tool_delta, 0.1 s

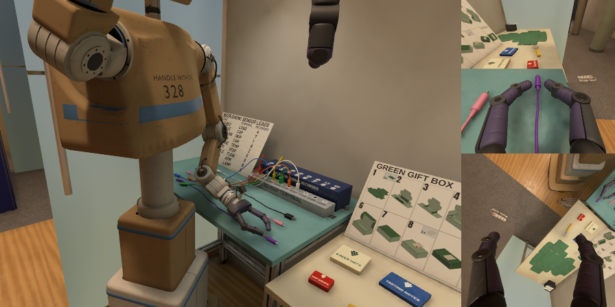R 80 -20 268, 0 100 0, 27 0 96, 126, tips 0 -74 146, 0 74 147. L 120 482 753, 66 29 -69, -72 0 -69, 20, tips 0 18 146, 0 -18 147. Base. Camera 1352, 1 29 96, 100 -3 0

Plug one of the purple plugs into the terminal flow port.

R500500500500500500500 L493500519501499500501t500500500i500500500
